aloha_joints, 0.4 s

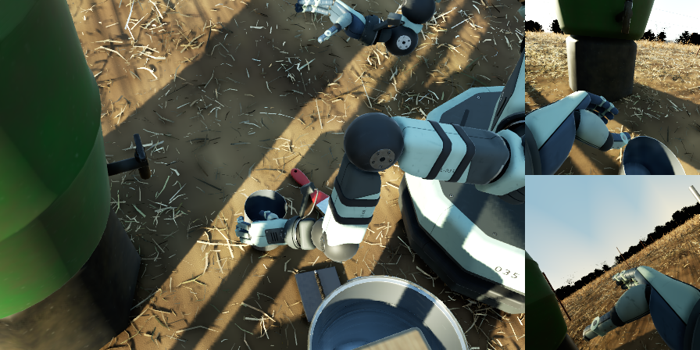R joints 130 14 47 122 14 82 50, 545 24 461, 62 78 4, 75 -61 25, 81, tips 13 -10 103, 18 89 104, 3 90 105, -11 90 102. L joints 117 26 -27 113 -55 47 16, 520 355 179, 60 -52 -60, -65 -76 0, 35, tips 12 -16 105, 18 -63 105, 4 -64 105, -10 -64 102. Torso joints 16. Camera 246 921 1194, 24 -54 -81, -90 -43 2
[2.049, 0.450, -0.477, 1.967, -0.966, 0.814, 0.274, 0.44, 0.012, -0.016, 0.105, 0.018, -0.063, 0.105, 0.004, -0.064, 0.105, -0.010, -0.064, 0.102, 2.263, 0.245, 0.829, 2.134, 0.249, 1.424, 0.873, 1.00, 0.013, -0.010, 0.103, 0.018, 0.089, 0.104, 0.003, 0.090, 0.105, -0.011, 0.090, 0.102, 0.016]

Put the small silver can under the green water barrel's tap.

[1.975, 0.413, -0.361, 1.898, -0.827, 0.868, 0.381, 0.44, 0.012, -0.015, 0.105, 0.018, -0.063, 0.106, 0.003, -0.064, 0.105, -0.010, -0.064, 0.102, 2.263, 0.245, 0.829, 2.134, 0.249, 1.424, 0.873, 1.00, 0.013, -0.010, 0.103, 0.018, 0.089, 0.104, 0.003, 0.090, 0.105, -0.011, 0.090, 0.102, 0.016]
